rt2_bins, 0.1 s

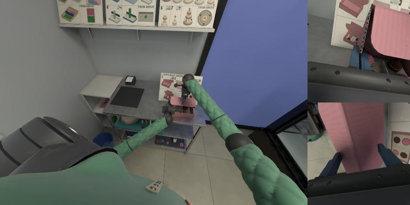R 843 151 183, -1 0 -100, 94 35 -1, 90. L 793 253 118, 93 33 -18, 33 -94 -1, 2. Base. Head 30 46. Camera 134 43 841, 60 34 -72, 50 -87 0

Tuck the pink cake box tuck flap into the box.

0 133 130 122 126 127 128 72 128 128 128 128 128 128 254 128 128 128 128 128
